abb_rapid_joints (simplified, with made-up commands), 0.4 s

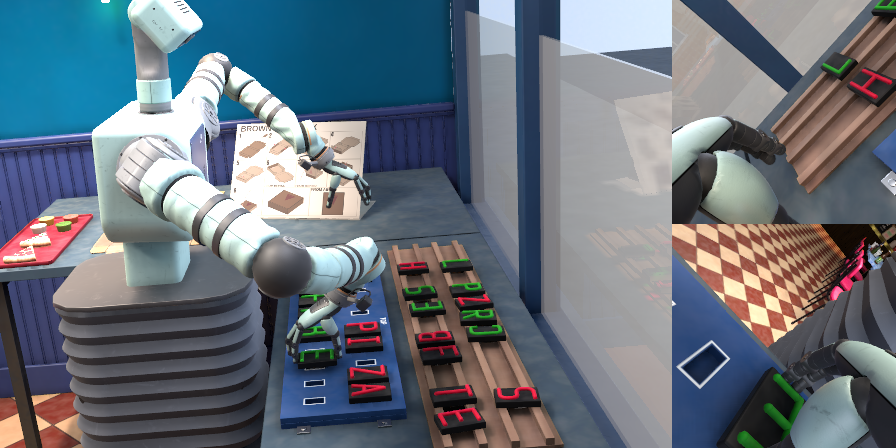R joints 53 50 -75 105 131 -109 -81, 288 -185 40, 1 0 -100, -100 1 -1, 67, tips 12 0 105, 17 80 106, 3 81 105. L joints 31 109 -59 126 52 -33 74, 377 421 158, 1 0 -100, -100 0 -1, 81, tips 13 9 104, 18 -87 105, 3 -89 105. Torso joints 308. Base. Camera 349 -1604 743, 0 95 -30, 100 -2 -8
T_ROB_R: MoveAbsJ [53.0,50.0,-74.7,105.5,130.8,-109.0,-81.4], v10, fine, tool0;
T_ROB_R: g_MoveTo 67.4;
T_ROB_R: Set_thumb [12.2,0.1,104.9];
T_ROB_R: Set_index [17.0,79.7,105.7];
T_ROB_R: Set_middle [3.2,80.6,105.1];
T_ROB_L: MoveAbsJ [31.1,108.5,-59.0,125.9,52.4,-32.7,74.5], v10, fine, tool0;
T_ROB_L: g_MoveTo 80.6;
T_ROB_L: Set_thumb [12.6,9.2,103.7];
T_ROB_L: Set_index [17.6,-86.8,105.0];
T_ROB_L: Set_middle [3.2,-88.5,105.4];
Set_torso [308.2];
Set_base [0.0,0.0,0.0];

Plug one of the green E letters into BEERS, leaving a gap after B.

T_ROB_R: MoveAbsJ [51.4,48.6,-74.8,102.8,128.9,-108.6,-83.1], v40, fine, tool0;
T_ROB_R: g_MoveTo 52.5;
T_ROB_R: Set_thumb [15.3,43.3,97.9];
T_ROB_R: Set_index [16.5,50.9,103.8];
T_ROB_R: Set_middle [3.5,65.7,104.1];
T_ROB_L: MoveAbsJ [31.3,108.3,-59.0,125.8,52.9,-33.0,74.1], v10, fine, tool0;
T_ROB_L: Set_thumb [12.6,9.1,103.9];
T_ROB_L: Set_index [18.1,-87.5,104.9];
T_ROB_L: Set_middle [3.7,-89.1,105.3];
Set_base [0.2,0.0,0.0];
